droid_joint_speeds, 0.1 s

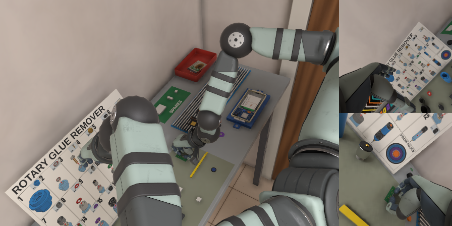R joints 97 -11 38 93 45 32 17, 482 -1 -2, 1 2 -100, 100 -3 1, 4, tips 15 28 90, 15 52 91, 5 37 63, -8 34 56. L joints 147 62 57 121 72 0 -34, 467 294 330, 0 0 -100, -100 0 0, 81, tips 13 10 103, 18 -89 104, 3 -89 105, -11 -90 102. Torso joints 825. Base. Camera 90 513 879, 45 -54 -71, -83 -54 -11

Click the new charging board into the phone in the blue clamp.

[0.00, 0.00, 0.00, 0.00, 0.00, 0.00, 0.00, 0.95, 0.003, 0.018, -0.007, 0.002, -0.012, 0.009, 0.000, 0.000, 0.000, 0.000, 0.000, 0.000, 0.00, 0.00, 0.00, 0.00, 0.00, 0.00, 0.00, 0.00, 0.000, 0.000, 0.000, 0.000, 0.000, 0.000, 0.000, 0.000, 0.000, 0.000, 0.000, 0.000, 0.000, 0.000, 0.000, 0.00]
